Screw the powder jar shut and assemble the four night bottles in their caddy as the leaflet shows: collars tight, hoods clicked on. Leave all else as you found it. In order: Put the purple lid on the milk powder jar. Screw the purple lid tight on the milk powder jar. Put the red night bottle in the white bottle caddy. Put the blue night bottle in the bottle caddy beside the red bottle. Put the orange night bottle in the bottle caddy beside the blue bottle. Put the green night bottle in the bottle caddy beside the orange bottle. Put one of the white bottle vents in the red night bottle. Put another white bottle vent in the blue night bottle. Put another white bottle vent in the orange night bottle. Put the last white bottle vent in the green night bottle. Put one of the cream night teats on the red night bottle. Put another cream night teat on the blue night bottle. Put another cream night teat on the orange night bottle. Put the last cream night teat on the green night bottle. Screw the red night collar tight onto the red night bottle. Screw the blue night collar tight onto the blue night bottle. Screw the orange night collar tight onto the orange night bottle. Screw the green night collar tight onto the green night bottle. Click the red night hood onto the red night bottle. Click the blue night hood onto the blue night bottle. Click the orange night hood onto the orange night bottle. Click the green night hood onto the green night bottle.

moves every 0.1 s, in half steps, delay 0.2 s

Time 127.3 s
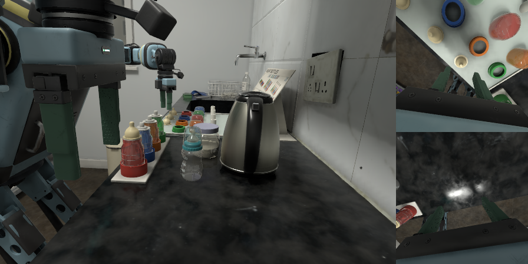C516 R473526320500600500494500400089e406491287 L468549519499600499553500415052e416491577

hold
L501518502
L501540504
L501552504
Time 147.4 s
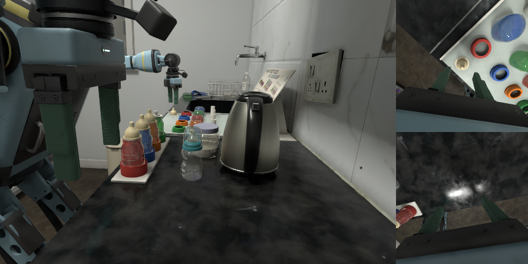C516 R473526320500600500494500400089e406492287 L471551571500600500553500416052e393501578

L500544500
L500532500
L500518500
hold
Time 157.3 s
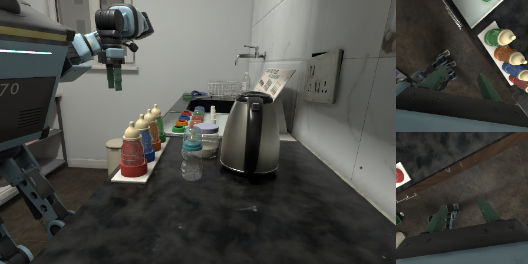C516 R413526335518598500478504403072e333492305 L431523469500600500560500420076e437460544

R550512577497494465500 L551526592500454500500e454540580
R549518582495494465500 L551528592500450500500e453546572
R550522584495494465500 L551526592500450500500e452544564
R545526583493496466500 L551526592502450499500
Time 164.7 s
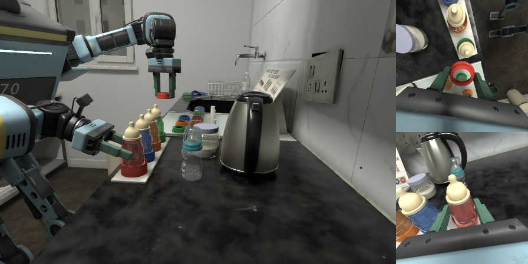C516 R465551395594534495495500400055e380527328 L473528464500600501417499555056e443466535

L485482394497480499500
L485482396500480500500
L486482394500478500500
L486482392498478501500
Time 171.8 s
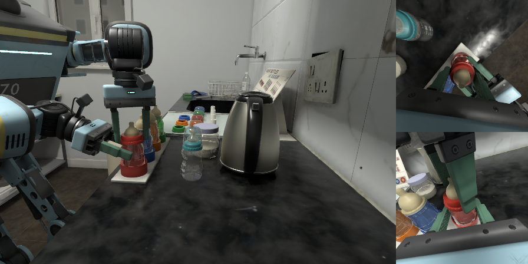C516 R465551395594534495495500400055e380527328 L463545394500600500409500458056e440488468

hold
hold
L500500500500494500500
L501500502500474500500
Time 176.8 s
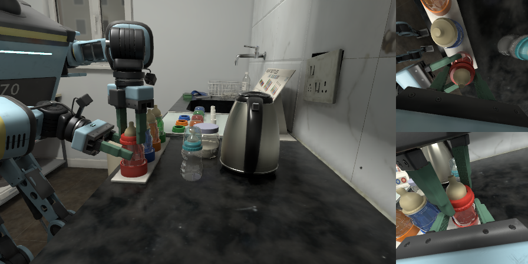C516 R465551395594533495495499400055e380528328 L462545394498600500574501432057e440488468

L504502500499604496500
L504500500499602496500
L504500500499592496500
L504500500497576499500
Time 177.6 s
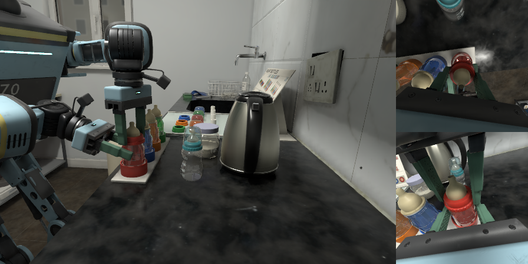C516 R466551395594534494494499400055e380527328 L463546394500600501456501410057e440489468

L503500501498522501500
L503500501500516500500
L503500501500514500500
L501500502500512500500
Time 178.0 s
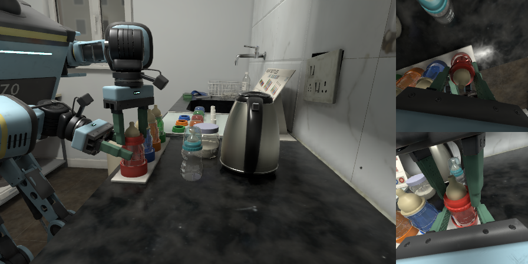C516 R466551395594534494493499400055e380527329 L463546394500600500442500419057e440489468

L501500502500512500500
L501500502500514500500
L501500502502514499500
L501500502502514499500
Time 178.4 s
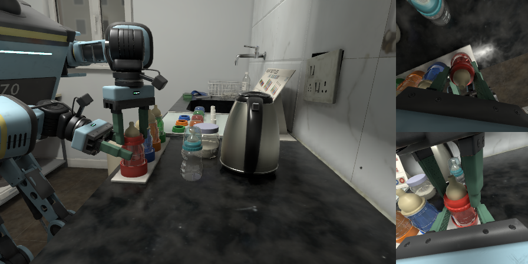C516 R465551395594534494494500400055e380528329 L463546394500600500436500423057e440489468

L501498502500512500500
L501500502500512500500
L501500504502512499500
L501500502502514499500
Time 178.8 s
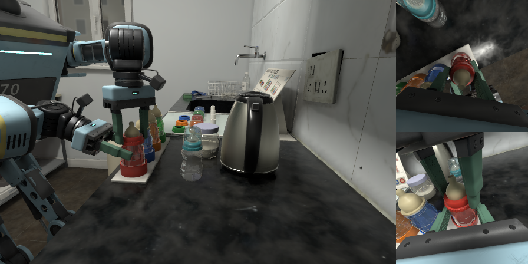C516 R465551395594534494494500400055e380528328 L463546394500600500431499428056e440489468

L503500501502522499500
R500500500500500500500 L500500500500498500500
hold
hold
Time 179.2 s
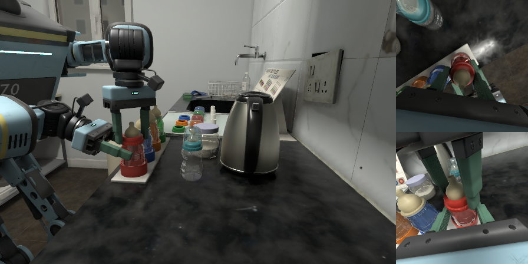C516 R466551395594534493492500400055e380528329 L463546394499600500426500433056e440489468

hold
hold
R500500500500502500517 L500500500500500500512
hold
hold
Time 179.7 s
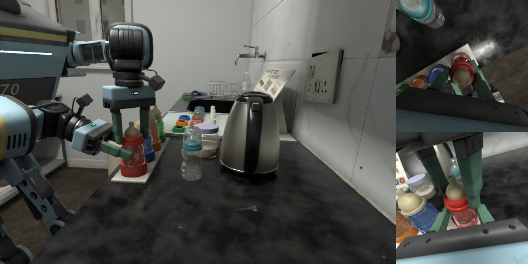C516 R465551395594534494494500400055e380528328 L463546394499600500428499430056e440489468

hold
hold
hold
R484494502 L500480500
R465486503 L498456501500496500500
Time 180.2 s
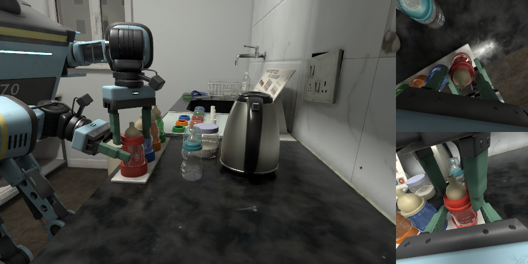C516 R465551395594534493493500400072e380528329 L463546394499600500428499430068e440489468

R448480503 L500430504500482500500
R442480510e487498490 L501416513500464500507
R457484538500498500500e514506514 L504412533500446500500
R476492565e540520542 L508422555500436500500
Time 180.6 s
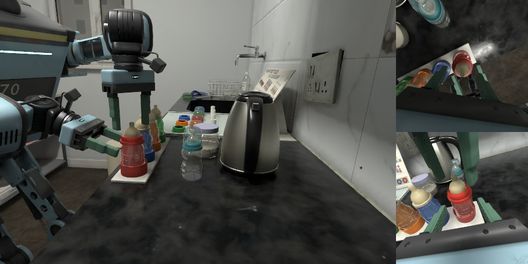C516 R457548396594534493493500400072e378528327 L463534395500600500436500423069e440485468

R491500581e551528559 L513450578499432503500
R500500577500498500500e548524563 L516476595499436503500
R502500559 L517500603501442502500
R501500540 L514516602501448502500
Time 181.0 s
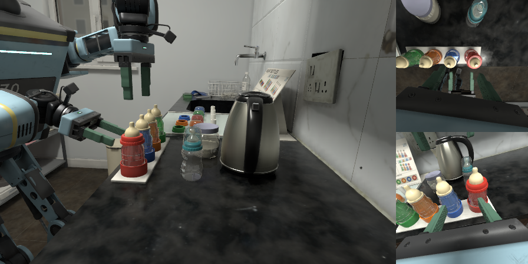C516 R452546410594534495494500400072e384531335 L465520408500600500478499402075e444475480

R501500519 L514522602500452500500
R500500506 L516524601500452500500
L516524601501452502500e502506598
L516522601501454502500e495504597
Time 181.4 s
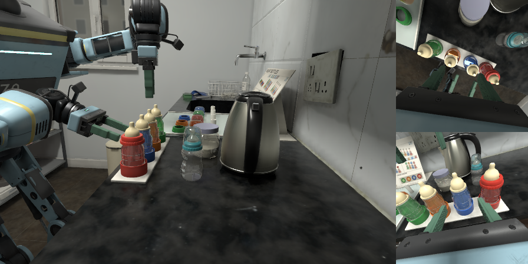C516 R452546417594534495495500400072e390535343 L468523431501600500517500402075e450476503

L516520601501454502500
L516522601500452500500
L517524603500452500500
L517522603501452502500
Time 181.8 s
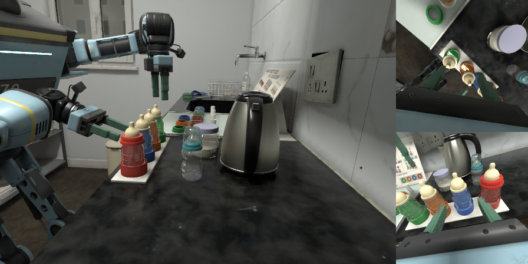C516 R452546417594534495495500400072e390535343 L472528453500600500551500414075e449478524

L516520601501448502500
L516520601500444500500e466508578
L514522602500442500500e464508572
L514522602500442500500e460512569
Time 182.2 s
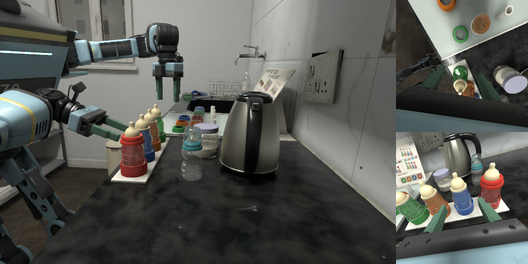C516 R452546417594534495495500400072e390535343 L476533475500600500580500440075e444481544

L516522601500442500500e457512566
L518520600500442500500
L517522603501440502500
L515522604501440502500
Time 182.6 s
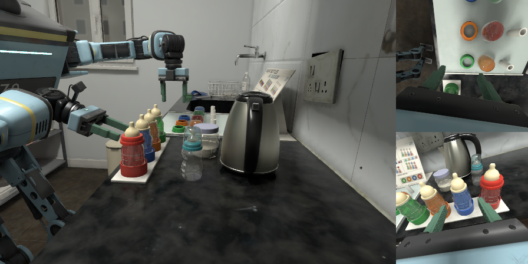C516 R452546417594534495495500400072e390535343 L479538498501600500598499481075e435484559

L516522601500444500500
L516522601500446500500
L516522601500450500500
L515526599500454500500
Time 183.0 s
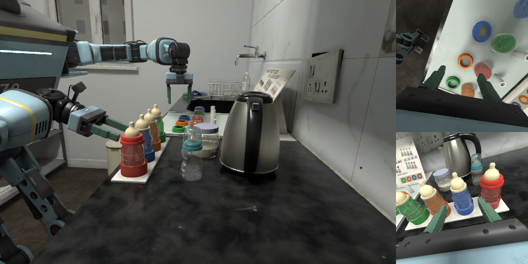C516 R452546417594534495495500400072e390535343 L483543520500600500597500525075e426487570

L513528587500452500500
L510528569500450500500
L508524542500458500500
L505516517501470497500
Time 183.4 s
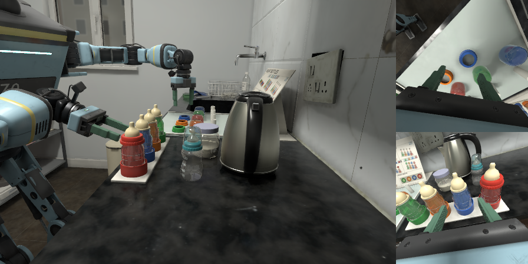C516 R452546417594534495495500400072e390535343 L486548540499600500581501559075e418490577

L502508506502484499500
L498502501500494500500
hold
L500500500
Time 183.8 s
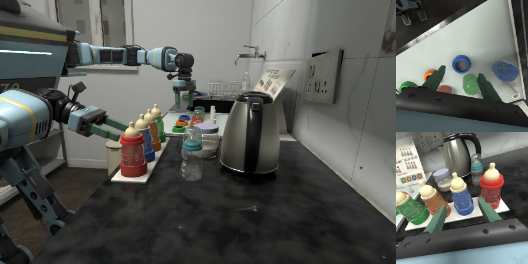C516 R452546417594534495495500400072e390535343 L487551544500600500568500574075e417492578

R504502499 L502502499
R521506498501500502500 L502518499
R540512497 L500538500e502500499
R549516498 L500550500
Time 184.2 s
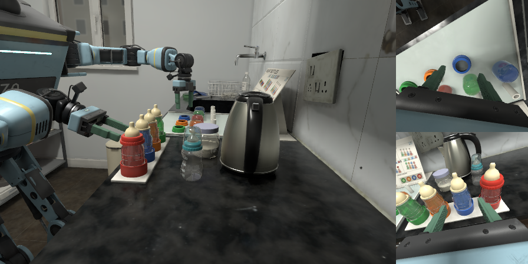C516 R453547417594534495495500400072e390535343 L487552544500600500567500574075e417492578

R549516498e510492505 L502548499
R542514497e509490505 L502542499
R531512497e505496502 L502532499
R516508498 L500516500
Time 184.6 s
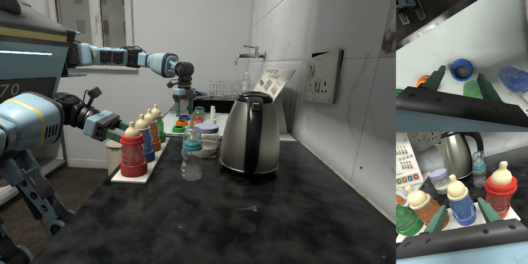C516 R463550416594534495494500400072e392534344 L487562544500600500567500574075e418493577

R504502500
hold
R500500500500500500473 L500500500500502500470
hold
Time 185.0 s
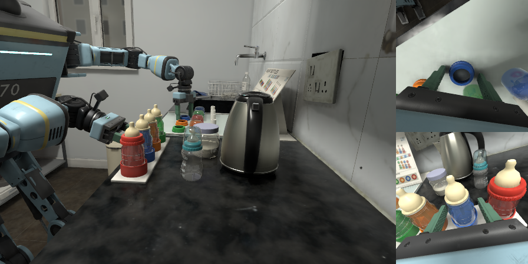C516 R466551416594535495495500400072e392533344 L487565544500600500567500574075e418494577

L500500500500500500500
hold
hold
hold
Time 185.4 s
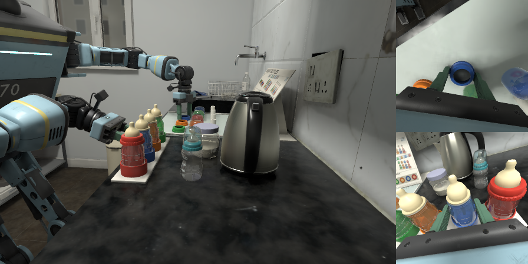C516 R466551416594535495495500400055e392533344 L487565544500600500568500573057e418494577

L499478498500494500500
L498454494500488500500
L497432482500472500500
L494420464500458500500
L489424438498452501500
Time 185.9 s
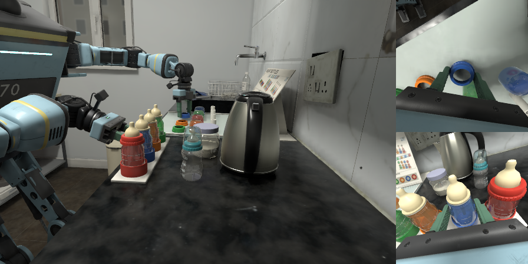C516 R466551416594535495495500400055e392533344 L487560544500600500565500576057e418493577

L484438416499452503500
L484454403499454503500e534476472
L483466397498458501500
L482472393500460500500
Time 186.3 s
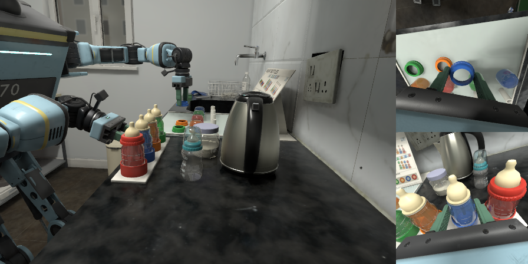C516 R466551416594534495495500400055e392533344 L484545531500600500535500594057e420489575

L482476393498458501500
L482476393498458501500
L482476393498458501500e546478441
L482474393498458501500e541474441
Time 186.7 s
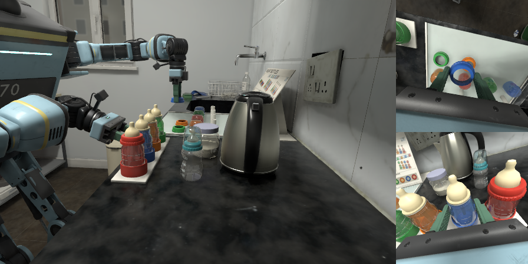C516 R466551416594534495495500400055e392533344 L480538508500600500504500600057e429485567

L482474393498458501500e542474432
L480476394498458501500e540476426
L482476393498456501500
L482474393498456501500
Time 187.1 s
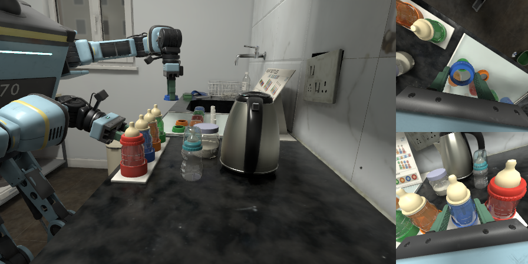C516 R466551416594534495495500400055e392533344 L476532485500600500473500596057e439480553

L483476395500458500500
L483474395500458500500
L482474393498458501500e515470406
L480476394498460501500
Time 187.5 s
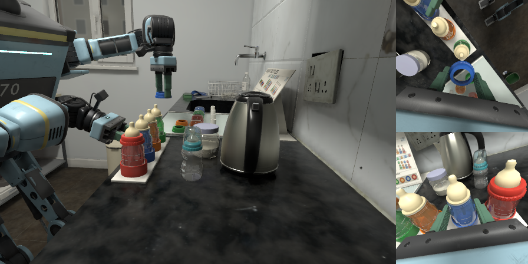C516 R466551416594534495495500400055e392533345 L472527462500600500443500582057e446475535

L482478393498460501500
L482482393498458501500
L483492395500456500500
L483514408500452500500
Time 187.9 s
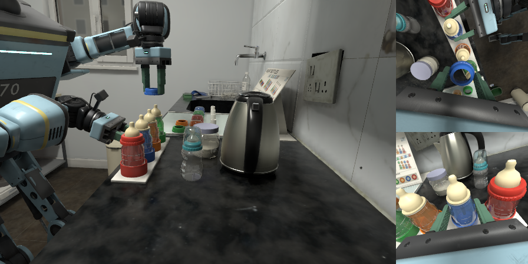C516 R466551416594534495495500400055e392533345 L468522438500600500420500560057e448470513

L487538423497448499500
L493546455497458499500
L498540484498472501500
L500524496498486501500
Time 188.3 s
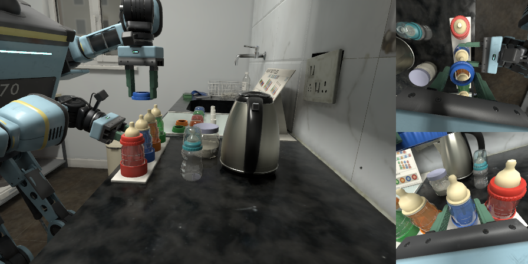C516 R466551416594534495495500400055e392533345 L464524418500600500404500528057e447470493

L500508500500496500500
L500500500
hold
L500502500
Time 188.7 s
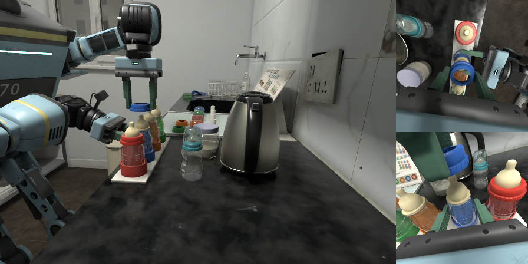C516 R466551416594535495495500400055e392533344 L464530416500600500401500515057e447472491

L502518499
L501536497
L501546497
L501548497
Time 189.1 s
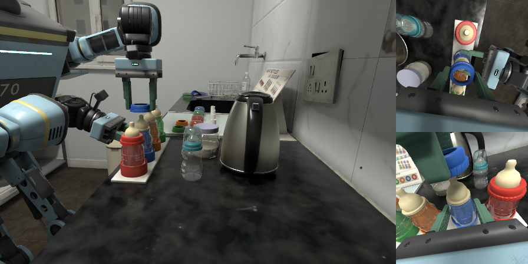C516 R466551416594534495495500400055e392533344 L464531415500600500401500515057e447473491

L500540500
L500530500
L500522500
L500518500
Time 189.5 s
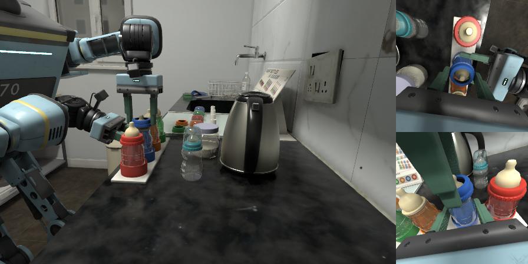C516 R466551416594535495495500400055e392533344 L464541415500600500401500515057e448478491

L500512500
hold
hold
L502506499499522498500
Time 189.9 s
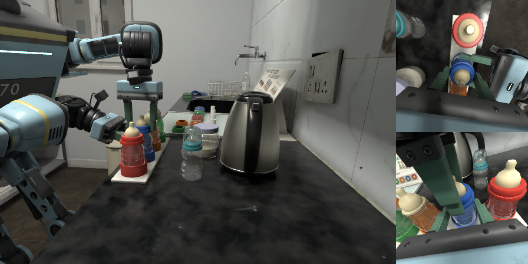C516 R466551416594534495495500400055e392533345 L464544415500600500401500515057e448480491

L502506499499550498500
L502506499501578497500
L502506499501598497500
L502506499501608497500
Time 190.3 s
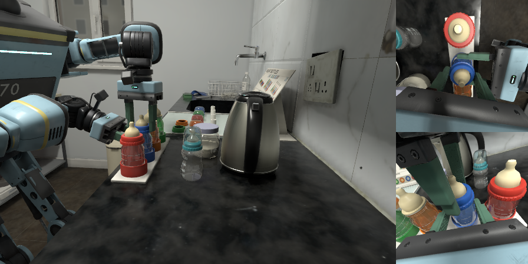C516 R466551416594534495495500400055e392533345 L464544415499600500408500539057e448480491

L502504499499612498500
L502504499499612498500
L502504499499610498500
L502504499499610498500e501500502
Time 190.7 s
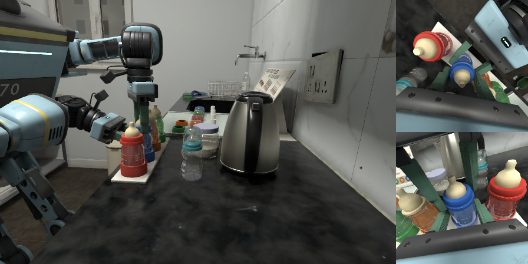C516 R466551416594535495495500400055e392533345 L464545415499600500465499594057e449483491

L502504499499612498500
L502504499499612498500
L502504499499610498500
L502504499501610497500
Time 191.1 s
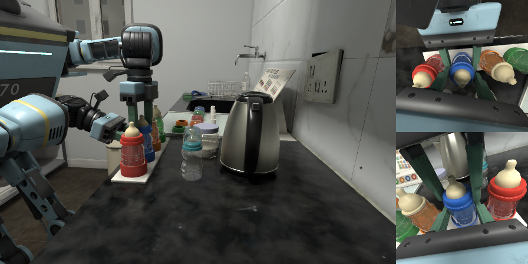C516 R466551416594535495495500400055e392533345 L464545415500600500546500589057e449483491

L502504499501612497500
L502504499501612497500
L502504499501610497500
L502502499501610497500
